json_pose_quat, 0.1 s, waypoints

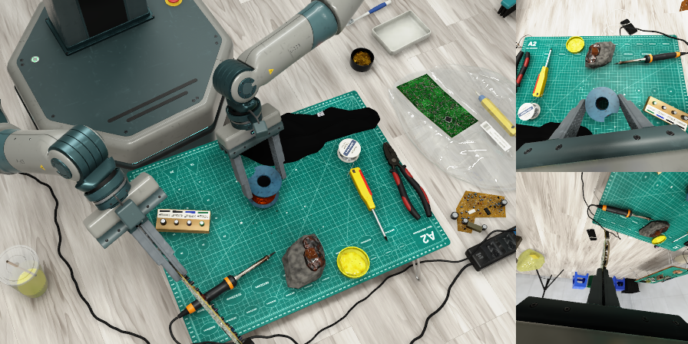R 713 -193 549, 72 21 -66, -17 98 13, 2. L 568 80 368, 42 1 -91, 3 -100 0, 76. Base. Camera 1090 -295 1584, -40 27 -88, 53 85 2
{"right": {"position": [0.713, -0.193, 0.549], "rotation": [0.399, -0.054, 0.911, 0.093], "gripper": 0.002}, "left": {"position": [0.568, 0.080, 0.368], "rotation": [0.003, -0.977, -0.017, -0.214], "gripper": 0.076}, "base": [0.000, 0.000, 0.000]}

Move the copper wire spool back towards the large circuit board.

{"right": {"position": [0.713, -0.192, 0.548], "rotation": [0.401, -0.052, 0.910, 0.096], "gripper": 0.000}, "left": {"position": [0.654, 0.164, 0.370], "rotation": [0.004, -0.977, -0.021, -0.212], "gripper": 0.066}}
